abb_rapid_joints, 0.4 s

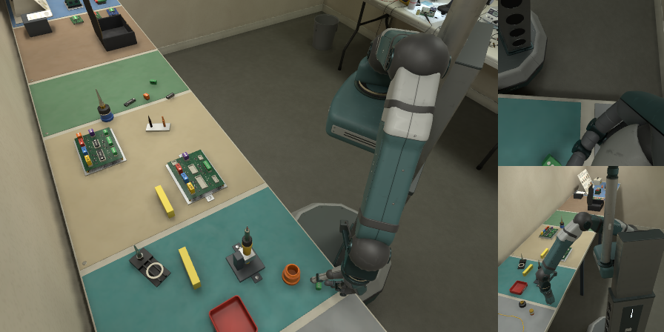R joints -106 58 86 36 -98, -52 525 38, 55 24 -80, -73 -32 -60, 19, tips 19 5 124, 20 37 110, 5 41 64. Torso joints 756. Base. Camera -47 902 849, 35 -57 -75, -85 -53 1
MoveAbsJ [-105.9,57.9,86.2,35.9,-97.8], vmax, fine, tool0;
g_MoveTo 18.5;
Set_thumb [19.1,5.1,124.4];
Set_index [20.0,36.7,109.9];
Set_middle [5.2,40.6,63.9];
Set_torso [756.2];
Set_base [0.0,0.0,0.0];

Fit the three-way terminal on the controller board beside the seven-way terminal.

MoveAbsJ [-105.7,61.6,86.1,32.4,-98.7], vmax, fine, tool0;
g_MoveTo 18.6;
Set_index [20.0,36.6,109.8];
Set_middle [5.2,40.6,63.8];
